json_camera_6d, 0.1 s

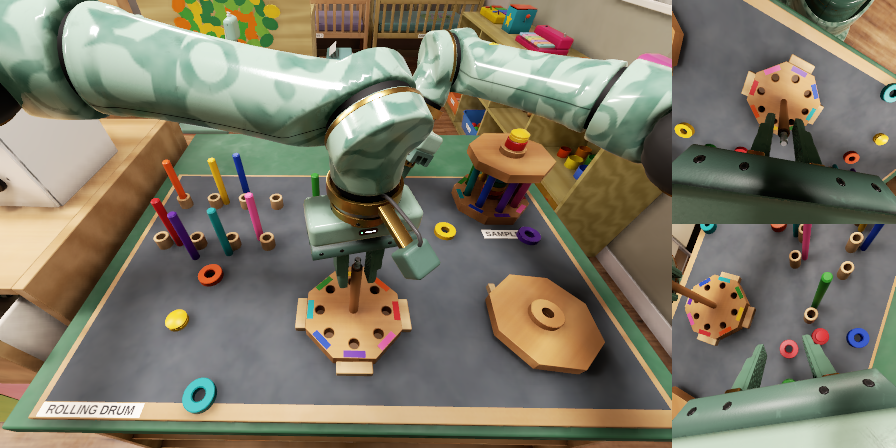R 66 -67 510, -43 78 46, -49 -63 60, 51. L 26 64 372, 0 69 72, -98 15 -14, 26. Base. Head 0 46. Camera 441, 0 -69 -73
{"right": {"position": [0.066, -0.067, 0.510], "rotation": [-0.758, -0.033, -0.651, -0.489, -0.630, 0.602], "gripper": 0.051}, "left": {"position": [0.026, 0.064, 0.372], "rotation": [0.207, 0.709, -0.674, -0.978, 0.150, -0.143], "gripper": 0.026}, "base": [0.000, 0.000, 0.000], "head": [0.000, 0.811]}

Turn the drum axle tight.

{"right": {"position": [0.066, -0.067, 0.510], "rotation": [-0.758, -0.033, -0.651, -0.489, -0.631, 0.602], "gripper": 0.051}, "left": {"position": [0.026, 0.064, 0.373], "rotation": [0.629, 0.563, -0.536, -0.778, 0.455, -0.434], "gripper": 0.026}, "base": [0.000, 0.000, 0.000], "head": [0.000, 0.811]}
